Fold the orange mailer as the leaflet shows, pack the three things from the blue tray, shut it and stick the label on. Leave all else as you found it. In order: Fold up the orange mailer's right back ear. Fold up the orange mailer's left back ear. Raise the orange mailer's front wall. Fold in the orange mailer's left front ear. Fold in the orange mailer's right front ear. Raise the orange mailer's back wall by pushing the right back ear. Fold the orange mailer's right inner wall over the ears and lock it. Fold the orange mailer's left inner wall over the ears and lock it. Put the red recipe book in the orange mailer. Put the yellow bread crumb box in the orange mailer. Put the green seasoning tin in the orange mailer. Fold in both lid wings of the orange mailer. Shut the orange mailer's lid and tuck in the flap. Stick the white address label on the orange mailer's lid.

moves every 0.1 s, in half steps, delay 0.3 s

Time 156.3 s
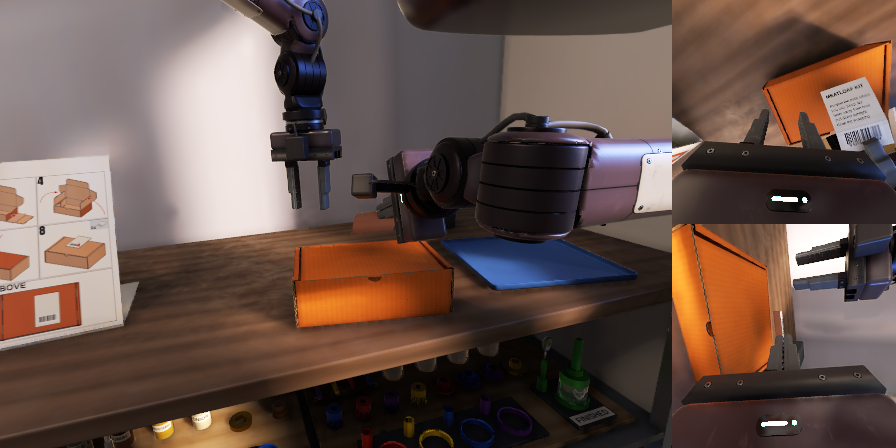C515 R515534389472537589493407536000e606515332 L485535407500600500594500466042e439438358

R503498498
R504498499 L503498498
hold
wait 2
R503524498492500499500e503500478 L530506500
R506552498484502499500e506498455 L560514499
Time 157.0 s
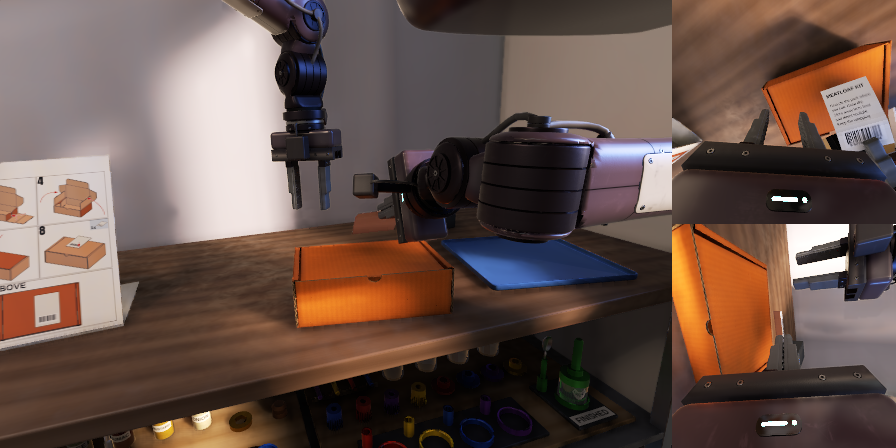C515 R515534389472537589493407536000e607515332 L486535407500600500594500466042e439438358

R508560497483502498500e501498449 L580518499
R505556496483502498500e496498452 L588522500
R503548498484502499500e494498472 L588532500
R502534499489500499500 L577542501
R502518499 L550554499
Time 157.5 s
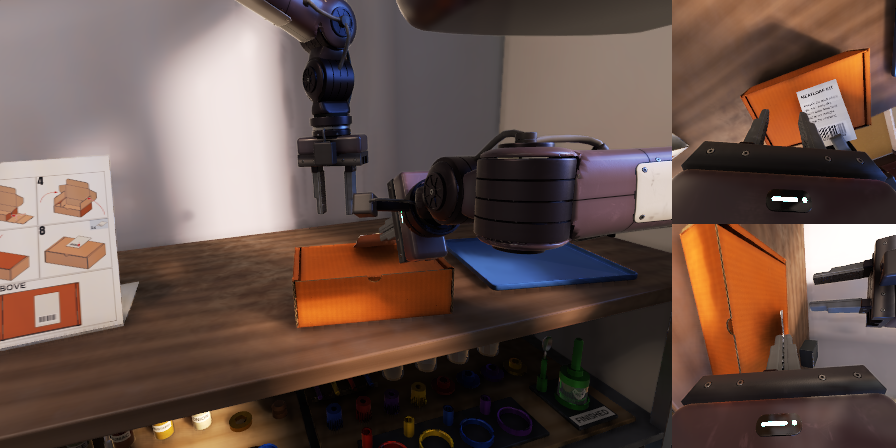C515 R516545389474546585492412546000e607515324 L499539407500600500594500466042e445440363

L523560497
L508552497
R499498498500500500513 L500536497
L499518498
hold
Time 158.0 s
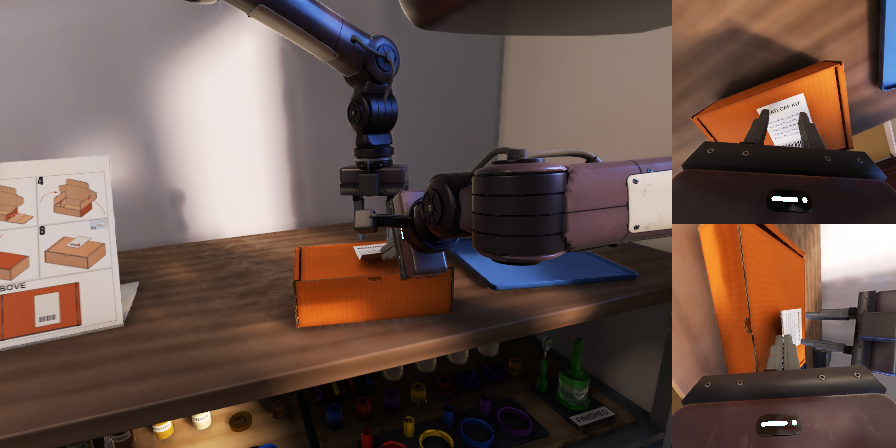C515 R516551389474552581492415552000e607514320 L514553407500600500594500466042e460449369

hold
hold
hold
R502496496
R509484475e506496478
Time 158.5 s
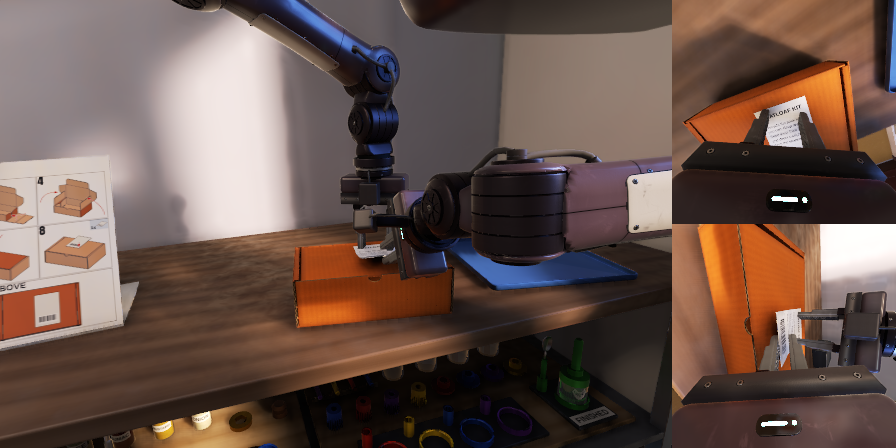C515 R516551389474552581492415552013e607514321 L513555407500600500594500466042e461452369

R517470454e512488443
R529460440e520478418 L500510497
R540456434e531468416 L500506497
R545460440e537464431 L500490497
R543466451e540468454 L500472490
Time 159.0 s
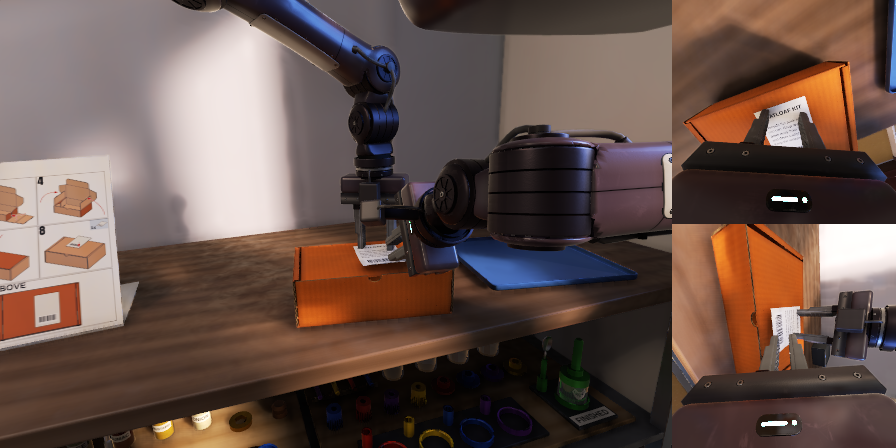C515 R519547382474552581492415552013e608513314 L513555408500600501594501466042e461452369

R535474463e532472463 L503474465
R526482472e520474464 L505494441
R514490482e510484477 L503510452
Re501494494 L500518477
L499524493
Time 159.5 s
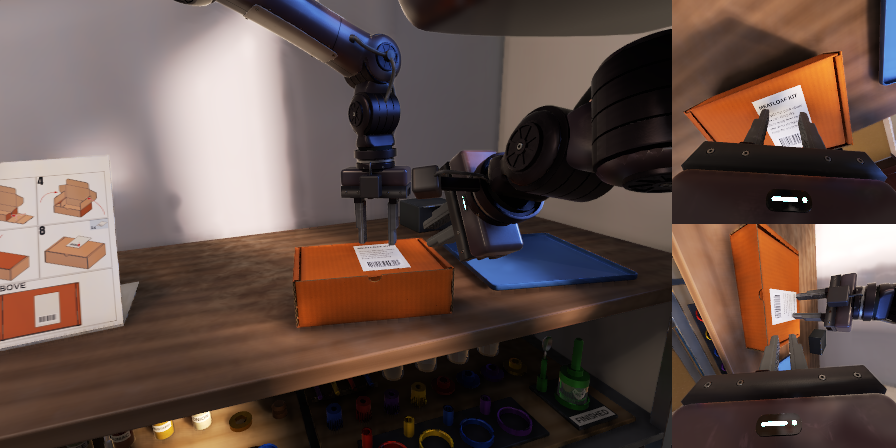C515 R530537368474553581492415552013e618504297 L514552403500600500594500466042e458450369

L502524499
L502514499
L502510499
R501500502 L502492499
L501474492
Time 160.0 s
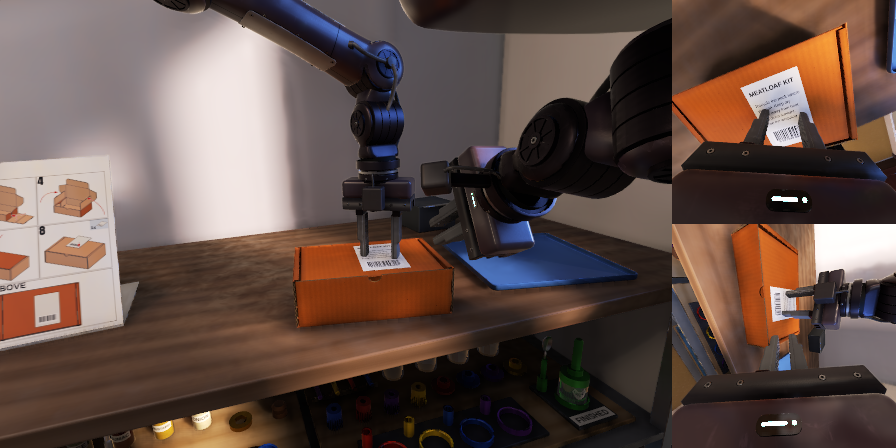C515 R530537367474552581492415552013e620502294 L514555398500600500594501466042e457452368

L503474465e484484495
L505490438
L503506452
L501516479
L501524494
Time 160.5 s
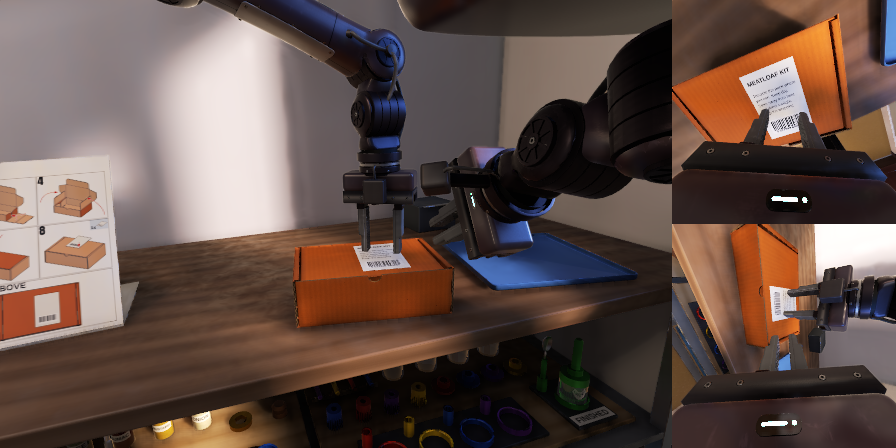C515 R531537367474552581492415552013e620502294 L515552393500600500594500466042e455450367

L502524499
L503514500
hold
hold
hold
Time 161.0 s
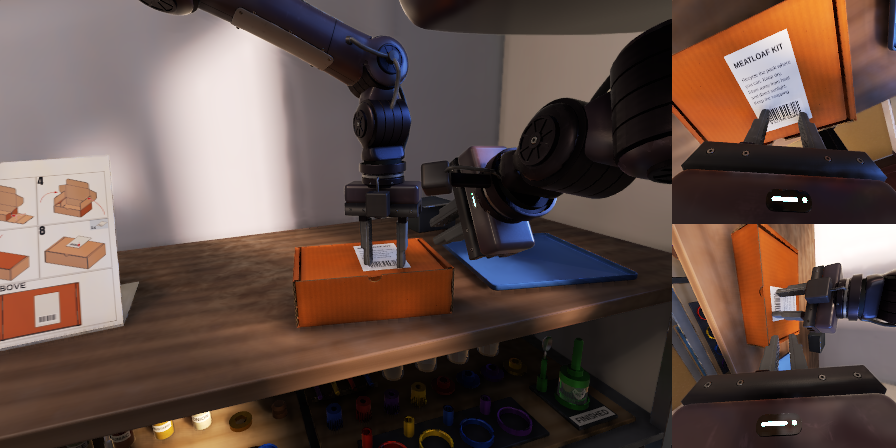C515 R531537367474552581492415552013e620502294 L515556388500600500594500466042e454453366

hold
hold
R501500502
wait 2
R500500500
hold
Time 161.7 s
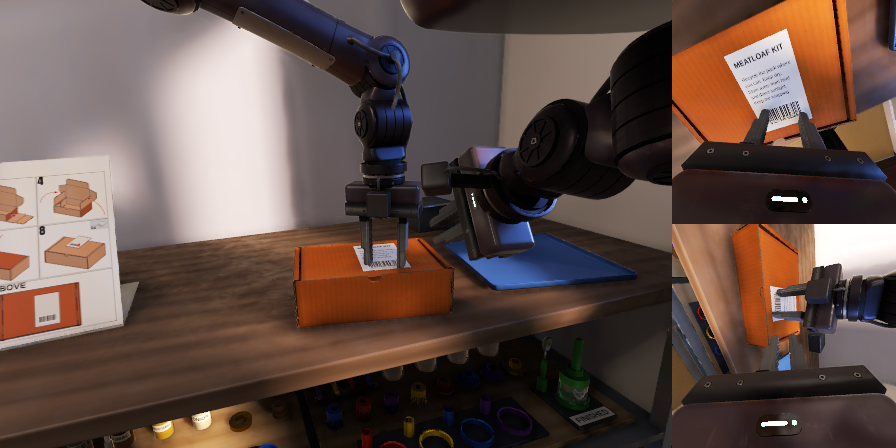C515 R531537367474552581492415552013e620502294 L515556388499600501594501466042e454453366

R503498500500500500540 L503504500
R518498504500500500540 L502480499
R536500507500500500540 L499448498499502498540
R552500508500500500540 L488424491500502500540e474454492
R562498508500500500540 L474420480500500500540e462450484
R561498511501500502540 L450440465500500500540e442462467
R555500513501500502540 L429464457500500500540e431476453
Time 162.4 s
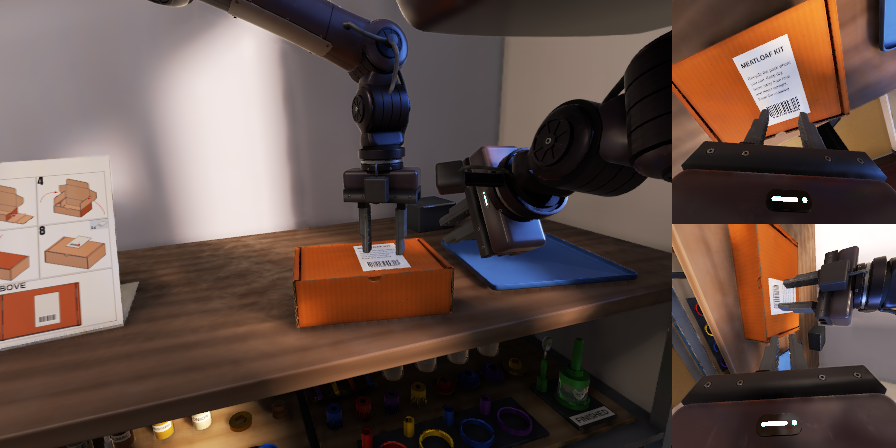C515 R536537369474553581492415552014e624501295 L514548388500600500594500465042e452451366

R546500510500500500540 L418478452500500500540e425482442
R538498506499502498540 L416482451500500500532e427486432
R529498505502502499532 L418484450e433488426
R522500503502500499500 L418484450e436486418
R513500500 L418484450e443488410
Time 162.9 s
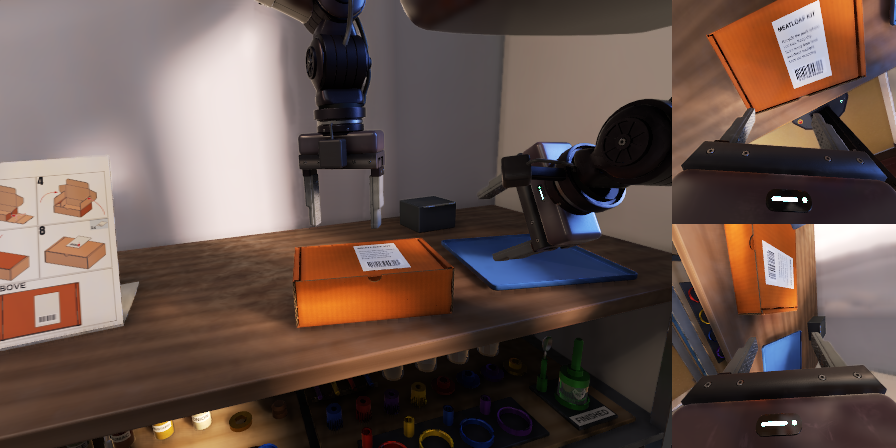C515 R551537372474552581492415552085e640494302 L497536378500600500594500465082e436441355

L422484452e448492404
R502500499 L429484457e457494405
L438486462
L451492470
L466494478
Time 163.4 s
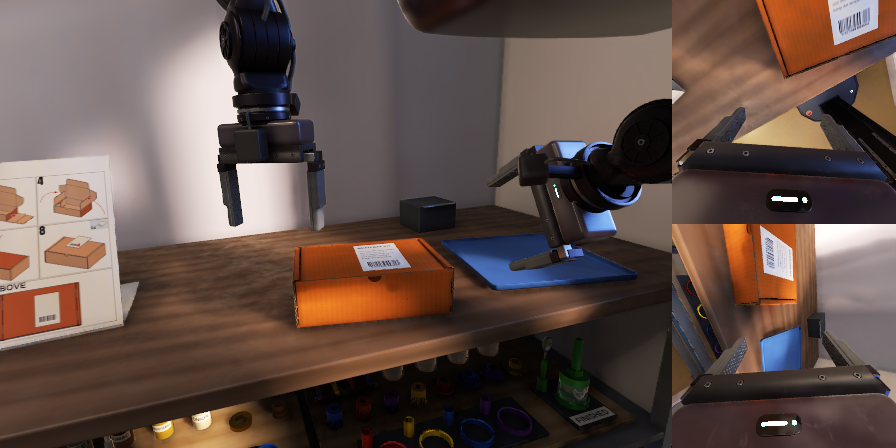C515 R555537373474552581492415552110e645492304 L475531364500600501594500465110e418438330

L484494489
L499498496
hold
hold
L502498499
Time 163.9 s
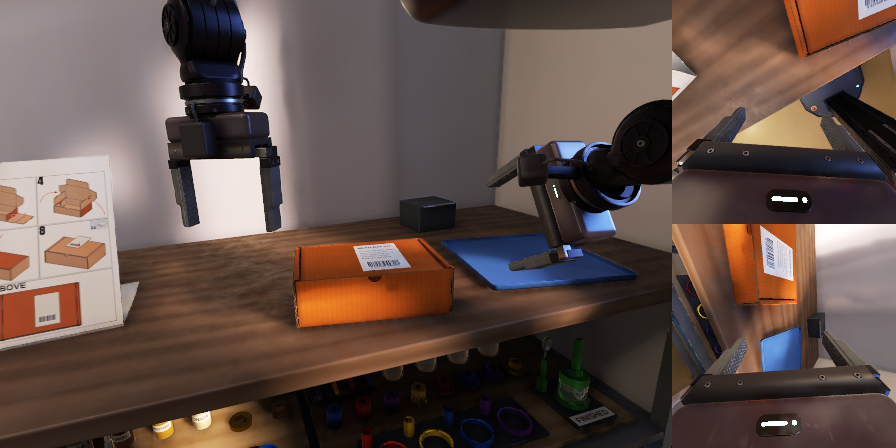C515 R555537373474552581492415552110e645490304 L465529359500600500594500465110e413438313

hold
R502500496
R504500495
hold
hold
hold
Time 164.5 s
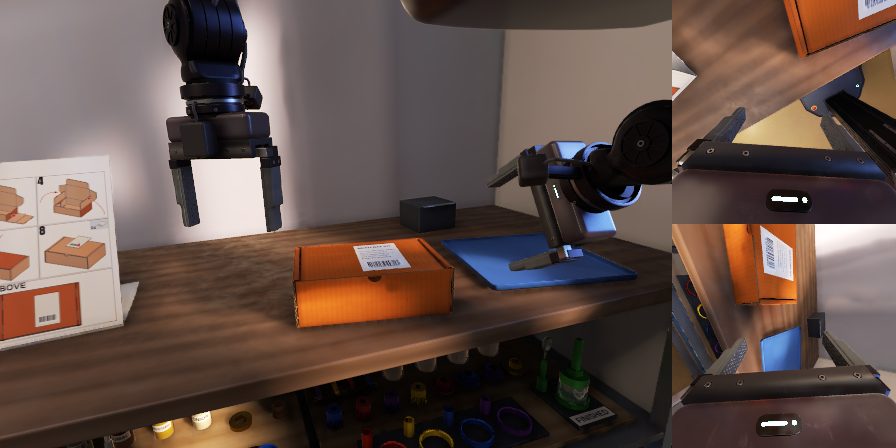C515 R555537373474552581492415552110e645490304 L465529359500600500594500465110e413437313

hold
hold
hold
hold
hold
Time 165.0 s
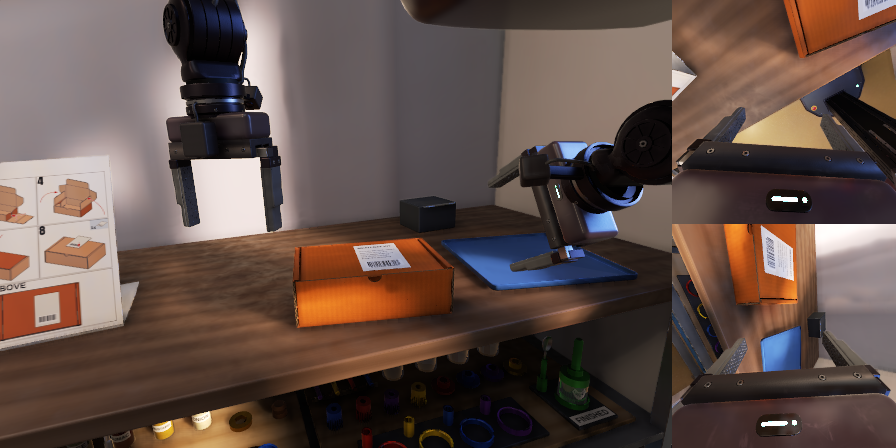C515 R555537373474552581492415552110e645490304 L465529359500600500594500465110e413437313

hold
hold
hold
hold
hold
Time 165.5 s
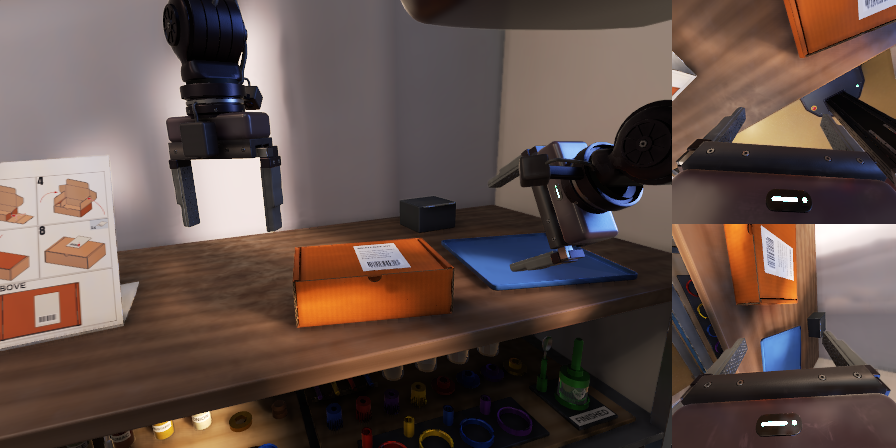C515 R555537373474552581492415552110e645490304 L465529359500600500594500465110e413437313

done
